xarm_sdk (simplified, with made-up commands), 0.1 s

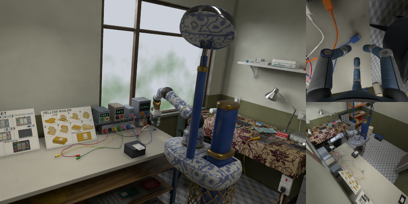R 655 -164 70, 2 -9 -100, -65 -76 6, 34, tips 0 -24 147, 22 13 147, -22 12 146. Base. Camera -876 1141 818, 75 -61 -26, -61 -79 9
arm.set_servo_cartesian([655.3, -163.9, 70.3, 176.7, -4.2, -40.3])
arm.set_gripper_position(203)
arm.move_thumb(0.0, -24.4, 146.5)
arm.move_index(22.0, 12.8, 146.7)
arm.move_middle(-21.7, 12.4, 146.2)
base.move(0.0, 0.0, 0.0)

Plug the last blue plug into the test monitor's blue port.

arm.set_servo_cartesian([670.5, -163.9, 63.0, 177.0, -3.8, -44.9])
arm.set_gripper_position(205)
arm.move_index(22.2, 13.3, 146.7)
arm.move_middle(-21.9, 12.4, 146.1)
base.move(0.2, 0.0, 0.0)
